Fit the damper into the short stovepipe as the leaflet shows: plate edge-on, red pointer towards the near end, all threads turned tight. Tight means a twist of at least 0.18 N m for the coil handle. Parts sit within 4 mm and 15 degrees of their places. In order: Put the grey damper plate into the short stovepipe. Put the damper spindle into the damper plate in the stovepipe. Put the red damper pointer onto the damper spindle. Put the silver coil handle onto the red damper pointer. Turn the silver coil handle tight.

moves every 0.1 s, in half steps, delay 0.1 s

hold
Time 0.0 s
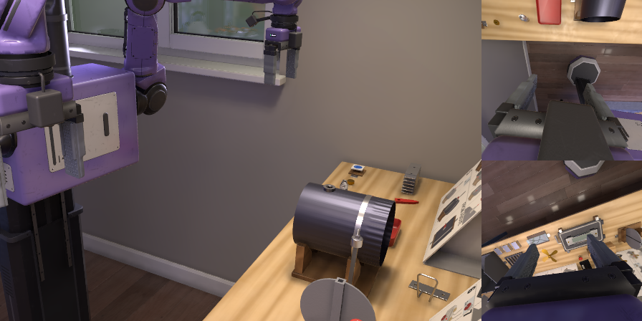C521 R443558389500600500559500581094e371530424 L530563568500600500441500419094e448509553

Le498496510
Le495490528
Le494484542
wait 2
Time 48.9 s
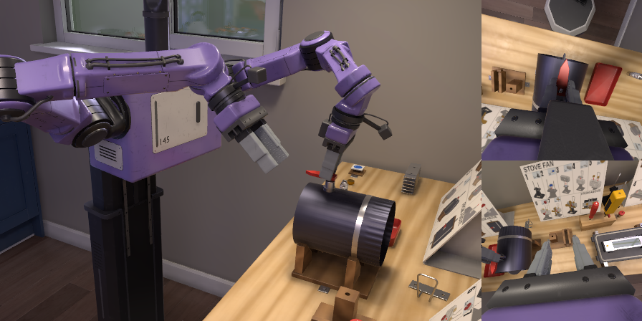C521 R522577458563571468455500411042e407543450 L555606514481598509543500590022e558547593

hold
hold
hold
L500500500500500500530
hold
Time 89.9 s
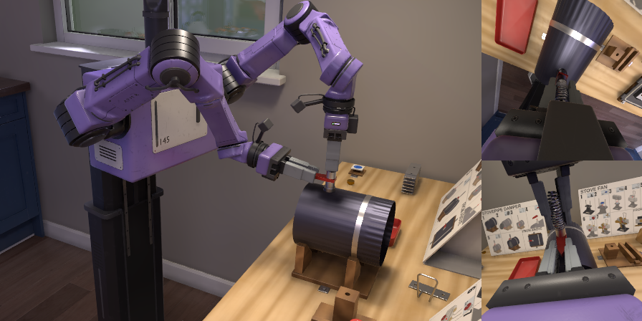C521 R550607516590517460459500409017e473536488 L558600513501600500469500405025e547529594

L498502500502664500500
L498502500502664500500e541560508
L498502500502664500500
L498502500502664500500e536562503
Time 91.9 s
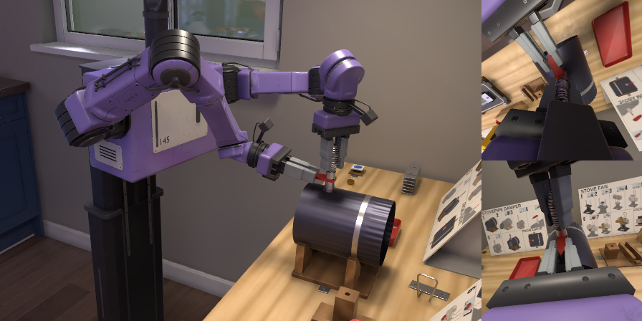C521 R550607517590517460459500409017e473536488 L558600513500600500592500540025e564568593

L498502500500510500500
hold
hold
L500500500500500500500
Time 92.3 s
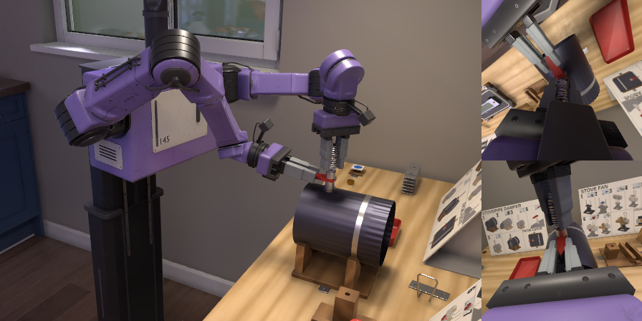C521 R550607517590517460459500409017e473536488 L558600513500600500594500535025e564570592

hold
hold
hold
hold
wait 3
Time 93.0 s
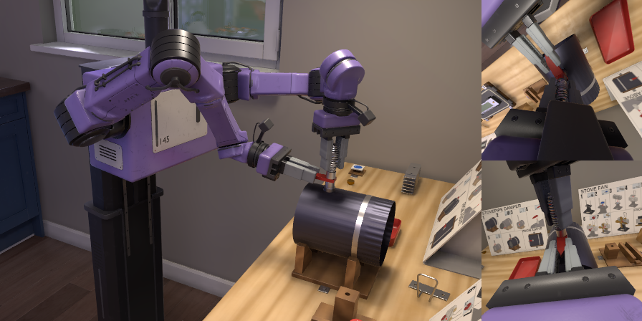C521 R550607516590517460459500409017e473536488 L558600513500600500593500536025e564570592

L500500500500500500527
hold
hold
hold
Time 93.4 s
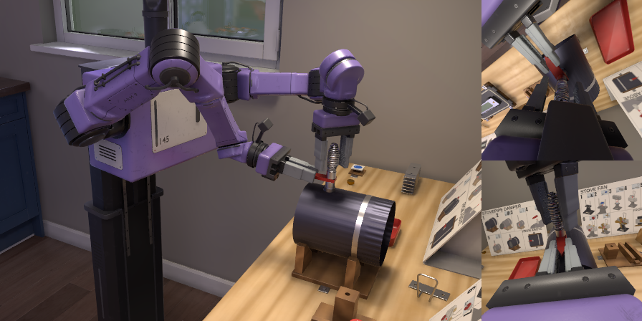C521 R550606516590517460459500409017e473536488 L558600513500600500593500536052e564570592

hold
L500500498500502500500
R505500497500500500526 L500494500500504500500
R502498498 L498476500
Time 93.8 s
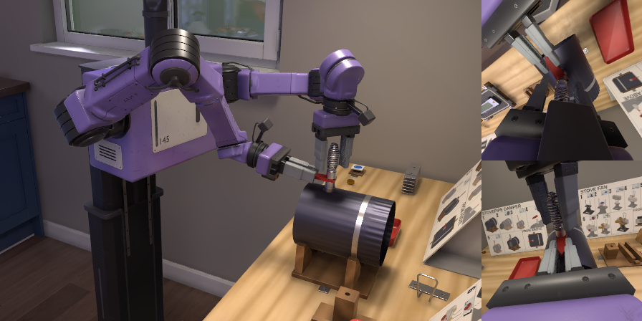C521 R550606516590517460459500409018e473536488 L558600513500600500594500535052e564570592

R498496500 L500452500
R484488507 L500424500
R469480514 L500402500
R455470522 L498390500
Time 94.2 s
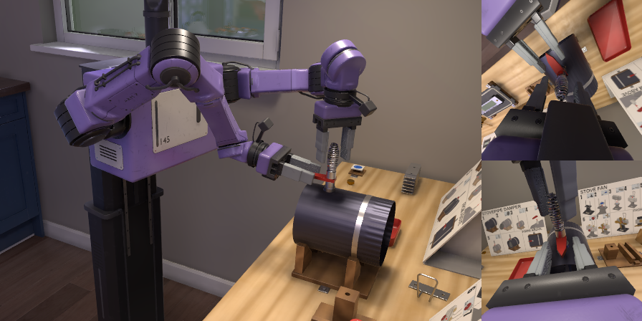C521 R550606516590517460459500409043e473536488 L558593513500600500594500534052e563566592

R444466528 L498392500
R439464531 L498406500
R441468530 L500426500
R450474525 L500450502
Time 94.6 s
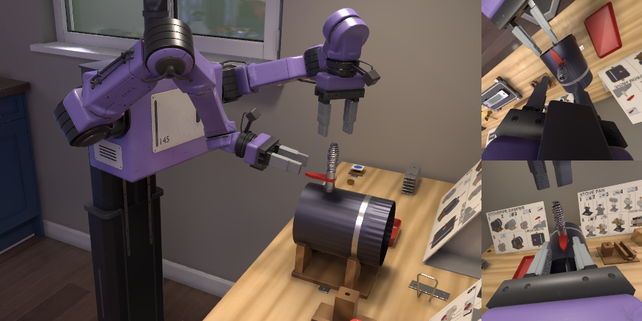C521 R542601520590517460459500409043e470531489 L558578513500600500594500534052e560554591

R464480518 L500470500
R480488510 L500486500
hold
hold
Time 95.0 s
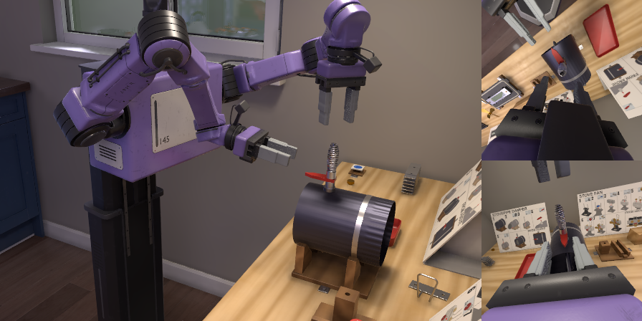C521 R536598523590517460459500409043e468528490 L558573513500600500594500534052e558550590

hold
hold
hold
hold
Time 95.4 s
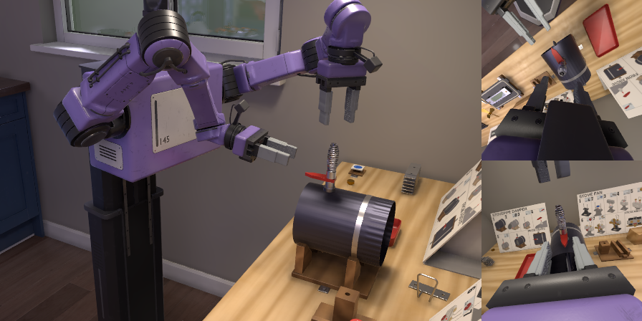C521 R536598523590517460459500409043e467528491 L558573513500600500594500534052e558549590

hold
hold
hold
hold
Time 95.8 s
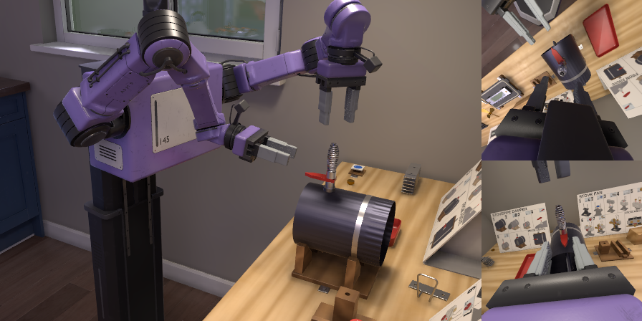C521 R536598523590517460459500409043e467528491 L558573513500600500594500534052e558549590

done
